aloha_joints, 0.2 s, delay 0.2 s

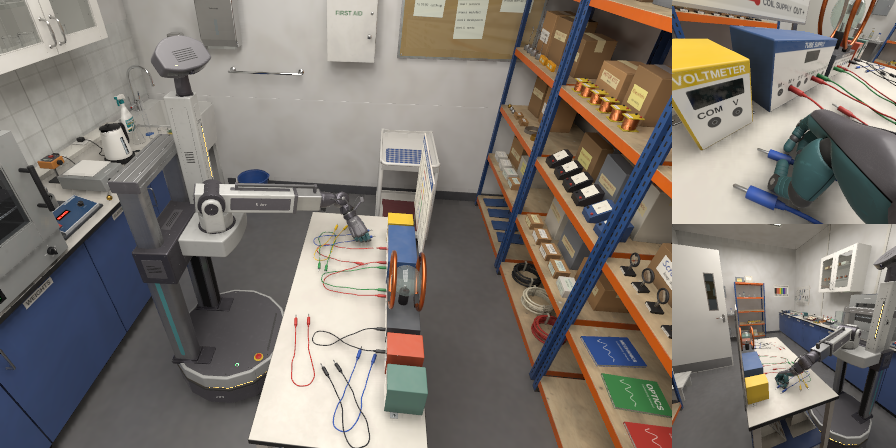R joints -16 81 92 -40 -59 112, 729 98 -1, 44 19 -88, 33 -94 -3, 1, tips 18 33 103, 19 62 104, 6 35 85, -8 31 77, -18 32 69. Torso joints 611. Base. Camera 650 -1371 1152, -4 81 -59, 100 6 1
[-0.287, 1.415, 0.092, -0.706, -1.028, 1.949, 0.01, 0.018, 0.033, 0.103, 0.019, 0.062, 0.104, 0.006, 0.035, 0.085, -0.008, 0.031, 0.077, -0.018, 0.032, 0.069, 0.611, 0.000, 0.000, 0.000]

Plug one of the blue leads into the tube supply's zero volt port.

[-0.285, 1.395, 0.093, -0.712, -1.010, 1.964, 0.03, 0.017, 0.033, 0.104, 0.018, 0.059, 0.104, 0.006, 0.037, 0.087, -0.008, 0.032, 0.078, -0.017, 0.032, 0.070, 0.611, 0.000, 0.000, 0.000]
